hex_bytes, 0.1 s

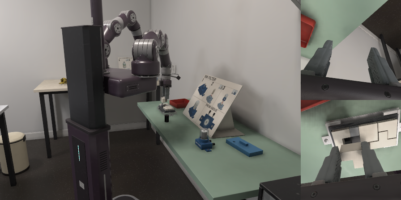R 106 385 1575, 0 100 0, 25 0 -97, 38. L 3 289 1734, 22 93 30, -71 -6 70, 63. Base. Camera 1284, 0 25 97, 100 1 0

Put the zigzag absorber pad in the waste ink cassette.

7FF7F8812800800800A18800800800800800800533800800800
